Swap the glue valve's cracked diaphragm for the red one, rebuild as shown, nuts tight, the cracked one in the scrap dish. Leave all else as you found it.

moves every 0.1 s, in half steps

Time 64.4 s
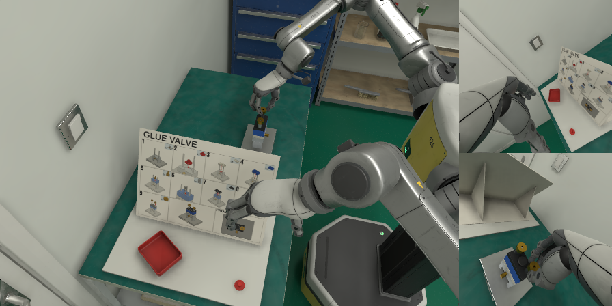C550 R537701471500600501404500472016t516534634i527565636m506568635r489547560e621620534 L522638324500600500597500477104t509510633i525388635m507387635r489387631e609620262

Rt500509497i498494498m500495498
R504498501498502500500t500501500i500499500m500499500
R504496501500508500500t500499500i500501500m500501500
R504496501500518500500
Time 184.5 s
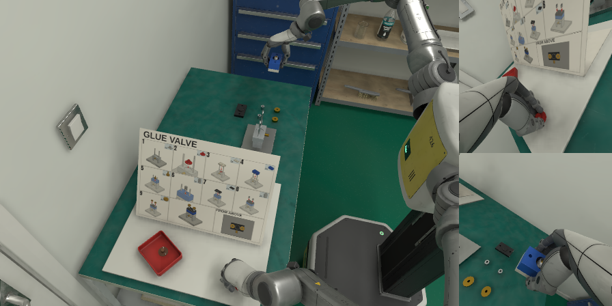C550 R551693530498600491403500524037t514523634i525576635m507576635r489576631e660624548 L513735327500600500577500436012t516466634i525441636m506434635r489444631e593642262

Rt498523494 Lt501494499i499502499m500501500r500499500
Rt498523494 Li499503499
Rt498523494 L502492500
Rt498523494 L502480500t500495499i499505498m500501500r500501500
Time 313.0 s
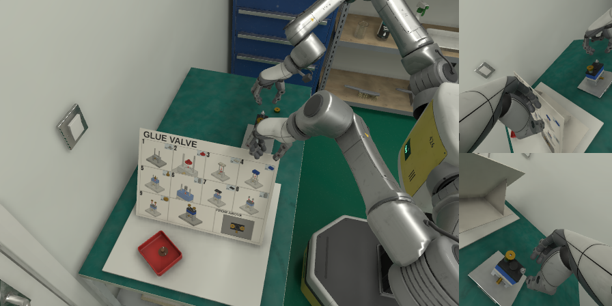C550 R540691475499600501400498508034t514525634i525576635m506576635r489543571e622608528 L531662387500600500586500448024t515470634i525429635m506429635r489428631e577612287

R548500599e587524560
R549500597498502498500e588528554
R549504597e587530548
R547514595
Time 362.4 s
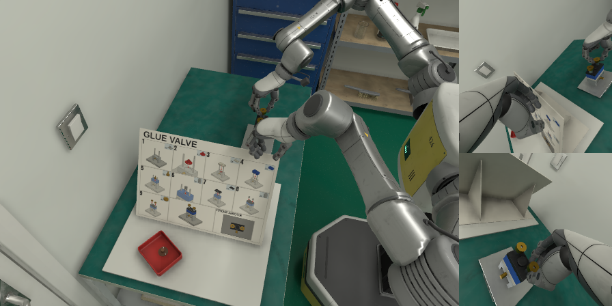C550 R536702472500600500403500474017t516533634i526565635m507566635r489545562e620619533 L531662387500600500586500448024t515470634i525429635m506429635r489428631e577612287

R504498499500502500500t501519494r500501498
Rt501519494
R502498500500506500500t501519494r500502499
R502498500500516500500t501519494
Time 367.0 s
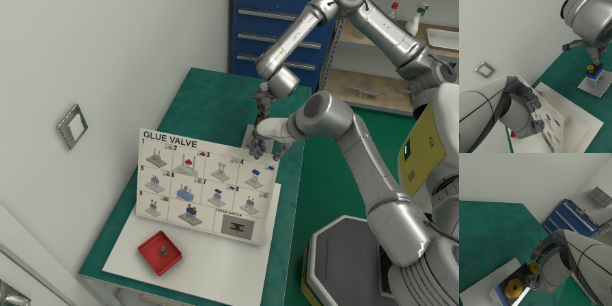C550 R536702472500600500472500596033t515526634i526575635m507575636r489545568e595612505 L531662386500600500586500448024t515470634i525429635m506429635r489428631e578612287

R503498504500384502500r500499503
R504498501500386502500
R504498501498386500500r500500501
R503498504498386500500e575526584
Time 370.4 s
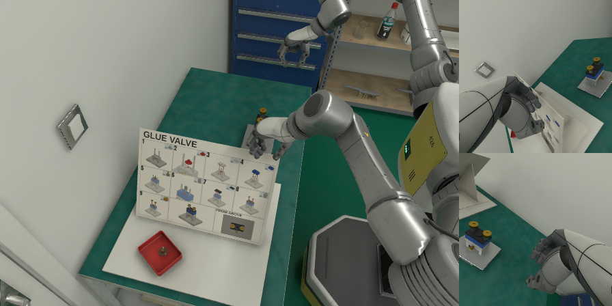C550 R563676507500600499403500524033t515526634i526576635m507575636r489544571e663618546 L531662387500600500586500448024t515470634i525429635m506429635r489428631e577612287

done
